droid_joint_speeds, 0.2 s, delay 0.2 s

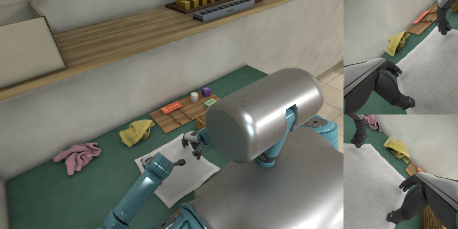R joints 75 31 -86 128 30 -97 89, 438 -75 37, 1 0 -100, 100 3 1, 75, tips 15 2 124, 21 92 126, 4 92 125. L joints 46 33 -56 134 16 -104 66, 433 127 39, 2 0 -100, -100 -2 -2, 76, tips 15 -1 124, 21 -92 125, 4 -92 125. Torso joints 252. Base. Camera -37 298 794, 64 -38 -66, -55 -83 -6

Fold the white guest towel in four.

[-0.06, 0.00, -0.09, -0.06, -0.11, 0.08, 0.03, 0.21, 0.000, 0.000, 0.000, 0.000, 0.000, 0.000, 0.000, 0.000, 0.000, -0.06, 0.01, -0.06, -0.06, -0.09, 0.10, 0.02, 0.21, 0.000, 0.000, 0.000, 0.000, 0.000, 0.000, 0.000, 0.000, 0.000, 0.001, 0.000, 0.000, 0.00]
